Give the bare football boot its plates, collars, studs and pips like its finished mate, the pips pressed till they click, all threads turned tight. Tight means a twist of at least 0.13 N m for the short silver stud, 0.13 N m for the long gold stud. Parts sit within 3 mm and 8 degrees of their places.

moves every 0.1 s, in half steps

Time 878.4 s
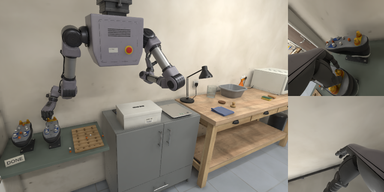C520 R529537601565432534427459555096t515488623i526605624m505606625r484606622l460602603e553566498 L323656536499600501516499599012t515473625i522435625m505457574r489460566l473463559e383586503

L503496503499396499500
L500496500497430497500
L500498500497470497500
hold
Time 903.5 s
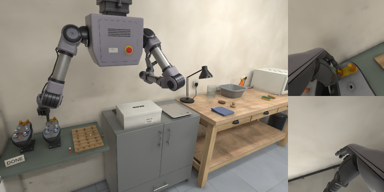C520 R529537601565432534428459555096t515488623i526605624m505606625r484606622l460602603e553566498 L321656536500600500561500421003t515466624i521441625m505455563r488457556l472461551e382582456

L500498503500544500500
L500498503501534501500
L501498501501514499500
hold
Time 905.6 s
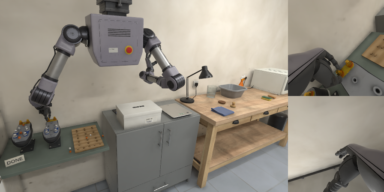C520 R529537601565432534428459555096t515488623i526605624m505606625r484606622l460602603e553566498 L321655537500600500523500403012t515473624i522437624m505455563r488457556l472461551e372577454

L500482500i500499501m500500506r500501505l500501504
L500474500i500499501m500500506r500501505l500501506
L500460503500502500500i500499501m500500506r500501505l500501505
L497446506501506501500m500501505r500501505l500501504
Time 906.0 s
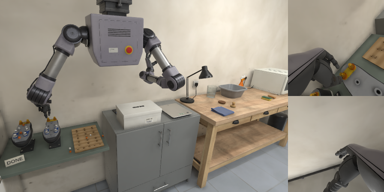C520 R529537601565432534427459555096t515488623i526605624m505606625r484606622l460602603e553566498 L321648537499600500522500402012t515473624i522435626m505456571r489459562l473462558e370575451

L496426516504512504500r500501504
L498404527508520506500m500500502r500501503
L500392537508530509500t500499500
L501386544511540511500
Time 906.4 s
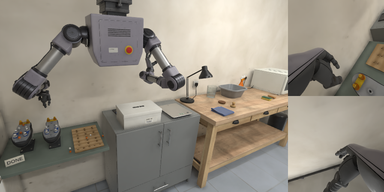C520 R529537601565432534427459555096t515488623i526605624m505606625r484606622l460602603e553566498 L320627543494600506504506400012t515472624i522435626m505456574r489460566l473463559e359565445

L502392551513546516500
L499398554515550521500
L497412554518548521500
L495438541515540519500
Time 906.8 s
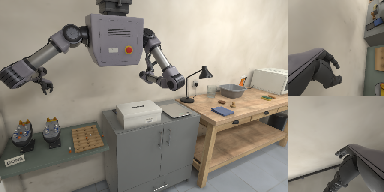C520 R528537601565432534427459555096t515488623i526605624m505606625r484606622l460602603e553566498 L320607555484596521468515406011t515472624i522435626m505456574r489460566l473463559e345552447

L498466527511528514500
L503484517508518509500
L503494509504510504500
hold
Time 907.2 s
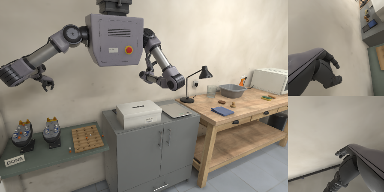C520 R529537601565432534428459555096t515488623i526605624m505606625r484606622l460602603e553566498 L320604558481594528456517412011t515472624i522435626m505456574r489460566l473463559e343551448

hold
hold
hold
L500502500
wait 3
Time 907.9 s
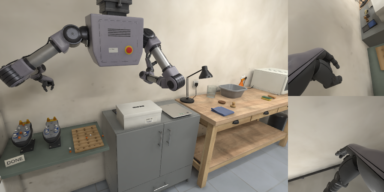C520 R529537601565432534428459555096t515488623i526605624m505606625r484606622l460602603e553566498 L320604558481594527456517412011t515472624i522435626m505456574r489460566l473463559e343551449

B498498500
B491495500
B482490501
B472484501
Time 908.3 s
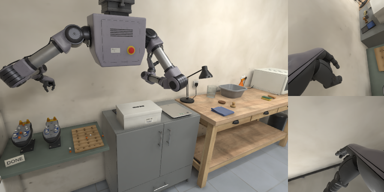C520 R533537598565432534428459555096t515488623i526605624m505606625r484606622l460602603e556566495 L324604555481594527456517412011t515472624i522435626m505456574r489460566l473463559e346551446

L501502499 B464479501
B456474501
B451471502
B445468502
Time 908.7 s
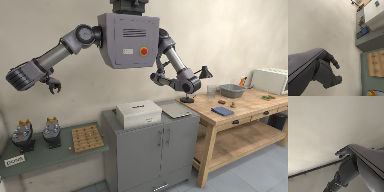C520 R552537586564432534427459555096t515488623i526605624m505606625r484606622l460602603e574566484 L343604542481594527457517411011t515472624i522435626m505456574r489460566l473463559e364551434

B443468502
B441467502
B441466502
B443467502
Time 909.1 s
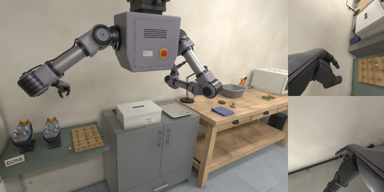C520 R575537570564432535427459555096t515488623i526605624m505606625r484606622l460602603e598566469 L367604525481594527457517411011t515472624i522435626m505456574r489460566l473463559e388551418

B447469502
B451472502
B458476501
B466481501
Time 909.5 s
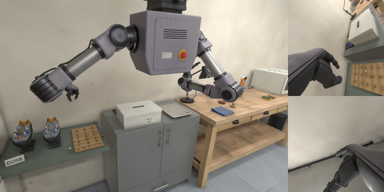C520 R594537558564432535427459554096t515488623i526605624m505606625r484606622l460602603e618566456 L386604512480594527458517411011t515472624i522435626m505456574r489460566l473463559e409551404

B474485501
B484490501
B493496500
hold
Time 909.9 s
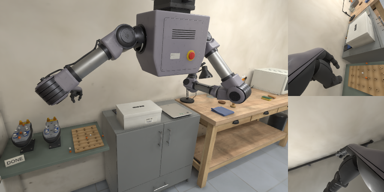C520 R600537554564432535426459554096t515488623i526605624m505606625r484606622l460602603e626566451 L392604508480594527458517411011t515472624i522435626m505456574r489460566l473463559e417551399

hold
hold
hold
hold
R500502500 L500502500
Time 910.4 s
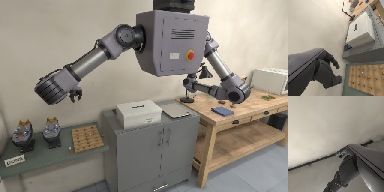C520 R599537554564432535427459554096t515488623i526605624m505606625r484606622l460602603e626566452 L391604508480594527458517411011t515472624i522435626m505456574r489460566l473463559e416551399

R500508500e500508500 L500508500e500508500
R500516500e501516501 L500516500e500516500
R500524500e501526501 L500524500e499524499
R500532500e501532501 L500532500e499532499
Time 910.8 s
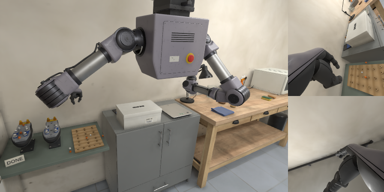C520 R599541554564432535427459554096t515488623i526605624m505606625r484606622l460602603e626569451 L391607508480594527458517411011t515472624i522435626m505456574r489460566l473463559e417554399

R500540500e500540500 L500540500e500540500
R500546500e494544497 L500548500e504548502
R500552500e490546495 L500552500e508554503
R500546500e494542497 L500546500e504548502
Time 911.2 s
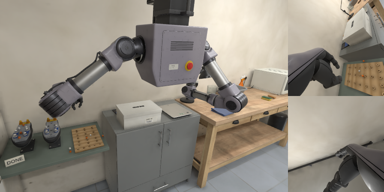C520 R599552554564432535427459554096t515488623i526605624m505606625r484606622l460602603e624578451 L391619508480594527458517411011t515472624i522435626m505456574r489460566l473463559e418564399

R500542500e500542500 L500540500e500542500
R500540500e501542501 L500538500e497540500
R500542500e500542500 L500542500e500542500
R500542500e499542499 L500544500e501544501
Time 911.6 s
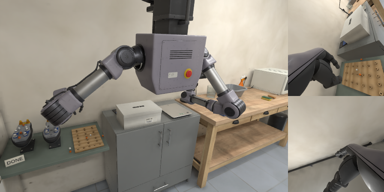C520 R599560554564432535427459554096t515488623i526605624m505606625r484606622l460602603e624587451 L391626508480594527458517411011t515472624i522435626m505456574r489460566l473463559e418573399

R500540500e500540500 L500540500e500540500
R500540500e501540501 L500538500e499540499
R500540500e500540500 L500540500e500540500
R500542500e499542499 L500542500e500542500
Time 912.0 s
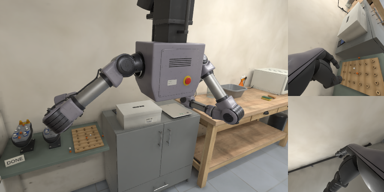C520 R599570554564432535427459554096t515488623i526605624m505606625r484606622l460602603e624596451 L391636508480594527458517411011t515472624i522435626m505456574r489460566l473463559e418582399

R500538500e500540500 L500540500e500540500
R500536500e501538501 L500538500e500538500
R500538500e500540500 L501538501e500540500
R500542500e499542499 L500540500e500542500
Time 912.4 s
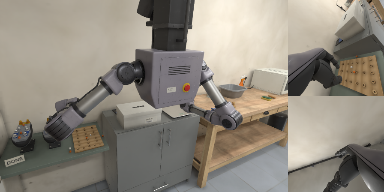C520 R599578554564432535427459554096t515488623i526605624m505606625r484606622l460602603e624605451 L392645508480594527458517411011t515472624i522435626m505456574r489460566l473463559e418591399

R500540500e500540500 L500540500e500540500
R500538500e503540500 L500538500e499538499
R500540500e503540500 L500540500e499540499
R500542500e500542500 L500542500e500540500
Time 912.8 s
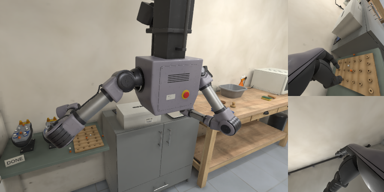C520 R599587554564432535426459554096t515488623i526605624m505606625r484606622l460602603e624613451 L391653508480594527458517411011t515472624i522435626m505456574r489460566l473463559e418599399

R500542500e500542500 L500542500e500542500
R500542500e500542500 L500542500e500542500
R500542500e499542499 L500542500e500542500
R500542500e500542500 L500542500e500542500
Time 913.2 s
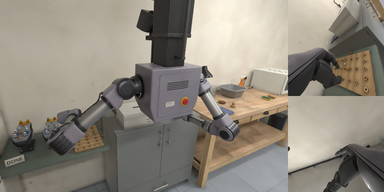C520 R599596554564432535427459554096t515488623i526605624m505606625r484606622l460602603e624622451 L392663508480594527458517411011t515472624i522435626m505456574r489460566l473463559e418608399

R500540500e500542500 L500540500e500540500
R500540500e500542500 L500540500e500540500
R500538500e501540501 L500538500e499538499
R500534500e506538503 L500534500e496534498
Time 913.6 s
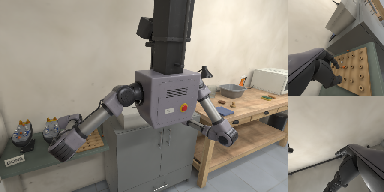C520 R599604554564432535427459554096t515488623i526605624m505606625r484606622l460602603e624631451 L391671508480594527458517411011t515472624i522435626m505456574r489460566l473463559e418617399

R500528500e510534505 L500526500e492526497
R500518500e507522502 L500518500e494516497
Re503510500
hold
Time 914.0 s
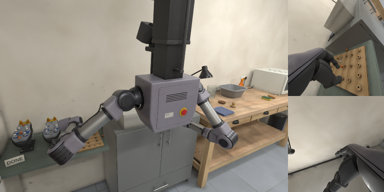C520 R599607554564432535427459554096t515488623i526605624m505606625r484606622l460602603e626636452 L391674508480594527458517411011t515472624i522435626m505456574r489460566l473463559e416621399

R500502500
hold
hold
L496496507504510507500
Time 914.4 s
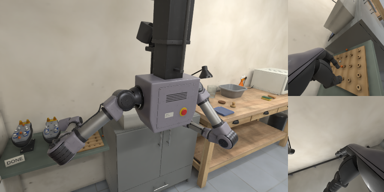C520 R599607554564432535427459554096t515488623i526605624m505606625r484606622l460602603e626636451 L391674508480594528457517411011t515472624i522435626m505456574r489460566l473463559e416621399

L491492517508522514500
L491496525514532520500
L496504534519538523500
L500512541526540525500
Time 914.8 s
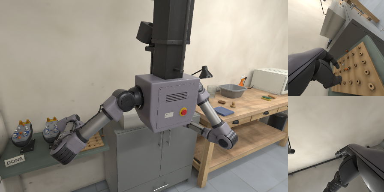C520 R599607554564432535427459554096t515488623i526605624m505606625r484606622l460602603e626636451 L390673514475588541438518424011t515472624i522435626m505456574r489460566l473463559e417624403

L504514548529538525500
L508516555533536526500
L513518560535534525500
L513518551531526521500
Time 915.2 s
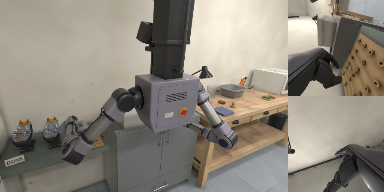C520 R599607554564432535427459554096t515488623i526605624m505606625r484606622l460602603e626636451 L392676528476568569415520451011t515472624i522435626m505456574r489460566l473463559e422635414

L510516543524518516500
L506514530515512510500
L505512520508506506500
L503506509503502503500
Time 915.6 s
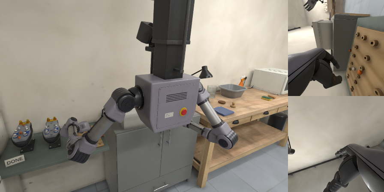C520 R599607554564432535427459554096t515488623i526605624m505606625r484606622l460602603e626636451 L393678533477559577411519459011t515472624i522435626m505456574r489460566l473463559e425640421

hold
hold
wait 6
L497500500
hold
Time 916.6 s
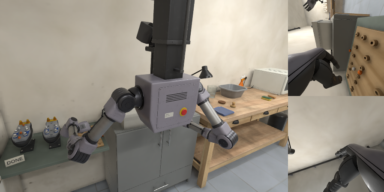C520 R599607554564432535427459554096t515488623i526605624m505606625r484606622l460602603e626636451 L394678534477559577411518459011t515472624i522435626m505456574r489460566l473463559e425640421

hold
hold
L499522501501500501500i500501500
L497546503
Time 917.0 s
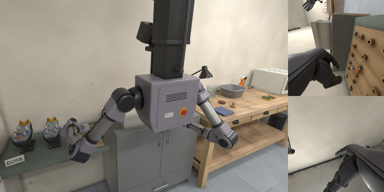C520 R599607554564432535427459554096t515488623i526605624m505606625r484606622l460602603e626636451 L393681534476558578410518459011t515472624i522436626m505456574r489460566l473463559e425641422

L497556506503502500500
L497552506
L496552507
L496550507501500501500
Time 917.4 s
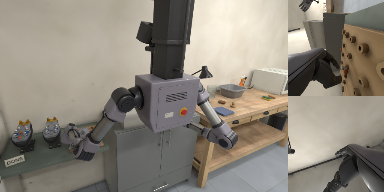C520 R599607554564432535427459554096t515488623i526605624m505606625r484606622l460602603e626636451 L392693535477557579410519461011t515472624i522436626m505456574r489460566l473463559e428644429

L498536507
L498520504
L498510504
L500508503
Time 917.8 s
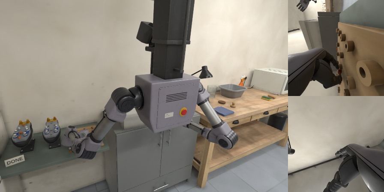C520 R599607554564432535427459554096t515488623i526605624m505606625r484606622l460602603e626636451 L392697536477556579410518461011t515472624i522436626m505456574r489460566l473463559e430645433

L500506500
hold
Lt501499500
hold
Li500502500
Lt501496500i500505500
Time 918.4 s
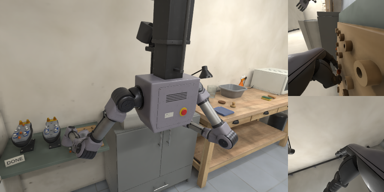C520 R599607554564432535427459554096t515488623i526605624m505606625r484606622l460602603e626636451 L392697536477557579410518461009t514471624i522437626m505456574r489460566l473463559e430645433

Li500505500
Lt501496500i500505500
Lt500496500i499506500
Lt500496500i499507499
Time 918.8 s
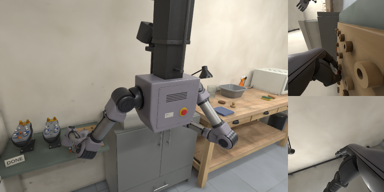C520 R599607554564432535427459554096t515488623i526605624m505606625r484606622l460602603e626636451 L392697536477557579410518461003t515467624i521441627m505456574r489460566l473463559e430645433

Lt500499500i500504499
L499502501t501496499i499508497m500500499r500500498l500500499
Lt501495498m500500497r500500497l500500498
Lt501493498i499509497r500500497l500500497
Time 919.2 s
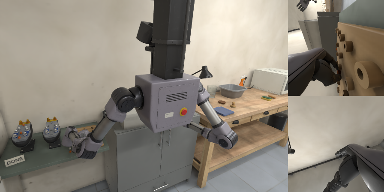C520 R599607554564432535427459554096t515488623i526605624m505606625r484606622l460602603e626636451 L392697536477557579410519461002t515466624i521442626m505456572r489460564l473463558e430645433

Lm500500497r500500497
Lm500500497r500500497l500500498
Lm500500497r500500497l500499498
hold
L499498499m500500498r500499498
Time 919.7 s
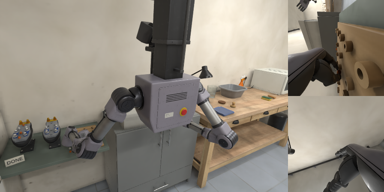C520 R599607554564432535427459554096t515488623i526605624m505606625r484606622l460602603e626636451 L392697536477557579410519461002t514466624i521442626m505456568r489460560l473462554e430645433

L500496497
L502490496t502495499l500499499
L500482494t502496499i500507498r500500501l500499500
L497462494499496496500m500500501
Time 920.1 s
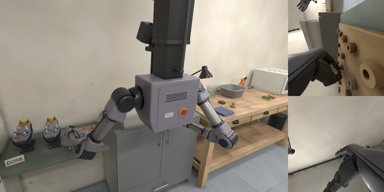C520 R599607554564432535427459554096t515488623i526605624m505606625r484606622l460602603e626636451 L392695535477557579410518461002t515467624i521443626m505456567r488459559l473461554e429645431

L493442496499490487500l500500501
L480422494496478473500t501494499i499506498
L463412493494466462500
L452416493493460455500
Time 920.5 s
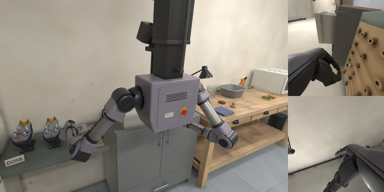C520 R599607554564432535426459554096t515488623i526605624m505606625r484606622l460602603e626636452 L388680534476564573422532446002t515467625i521444626m505456568r488459560l473461555e424640423

L448428494493458452500
L446440496494456450500
L444448496494456453500
L444456496494458453500t502494498
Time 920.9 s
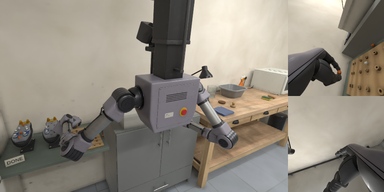C520 R599607554564432535426459554096t515488623i526605624m505606625r484606622l460602603e626636452 L376667532479576562457550425002t514467625i521444626m505456568r488459560l473461555e418633418

L445462497494460456500t502493498i499507498
L444468496494460456500m500500499l500500499
L444470496494460456500r500500499
L441472496493460455500
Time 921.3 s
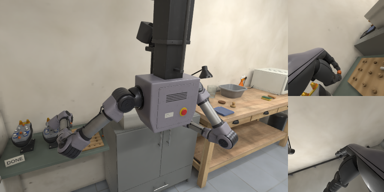C520 R599607554564432535427459554096t515488623i526605624m505606625r484606622l460602603e626636451 L365660531489584553498554416002t515467624i521443626m505456567r488459560l473461554e415630420

L438476495493458455500
L438478495493456455500
L438482495493456452500
L436484497493456452500
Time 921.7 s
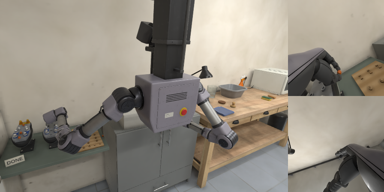C520 R599607554564432535427459554096t515488623i526605624m505606625r484606622l460602603e626636451 L352655530503588548541542419002t515467624i521443626m505456567r488459559l473461554e413629426

L436486497493456452500
L439490494491458453500
L439494494491458453500
L444498496491458453500
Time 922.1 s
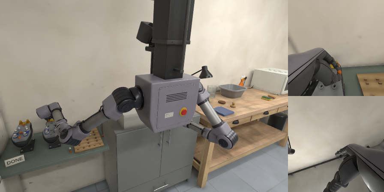C520 R599607554564432535427459554096t515488623i526605624m505606625r484606622l460602603e626636451 L339653529520586546575517436002t515467624i521443626m505456567r488459559l473461554e410626438

L448502497491458453500
L460504496493466463500
L473508498494474473500
L486512497496484482500t502494499i500506498
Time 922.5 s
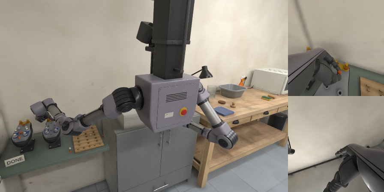C520 R599607554564432535427459554096t515488623i526605624m505606625r484606622l460602603e626636451 L331653528532581549590491457002t515467624i521443626m505456567r488459559l473461554e407620451

L494510500497490489500t502495499r500500501
L497506500l500500501
Lm500500501
hold
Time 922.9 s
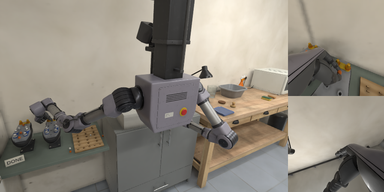C520 R599607554564432535427459554096t515488623i526605624m505606625r484606622l460602603e626636451 L330655528534580550591486461002t515467625i521443626m505456568r488459560l473461555e407619453

hold
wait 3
L501506501497500503500
L501512501494500506500
L501512501496500504500
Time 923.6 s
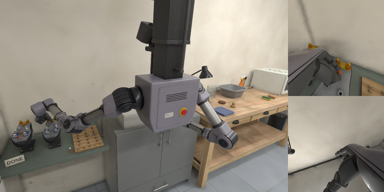C520 R599607554564432535427459554096t515488623i526605624m505606625r484606622l460602603e626636451 L330656528532582548591487461002t515467625i521443626m505456568r488459560l473461555e408620454

L500510500
L500508500
L500506500
L500506500
